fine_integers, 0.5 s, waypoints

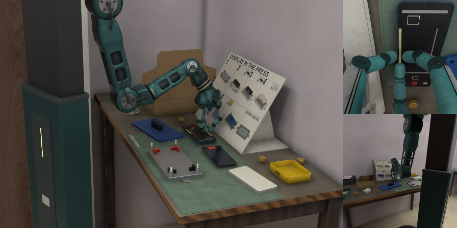R 422 -167 32, 1 0 -100, -61 79 -1, 12, tips 0 -15 153, 12 7 152, -12 7 152. Base. Camera -915 -1381 731, 65 68 -34, 73 -68 2
42194,-16744,3162,-10175,29674,-78,1204,0,-1459,15264,1231,711,15246,-1226,708,15229,0,0,0

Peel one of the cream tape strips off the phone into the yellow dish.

42186,-16737,3167,-10173,29676,-77,0,0,-1050,15255,873,535,15232,-547,347,15233,-5,0,8
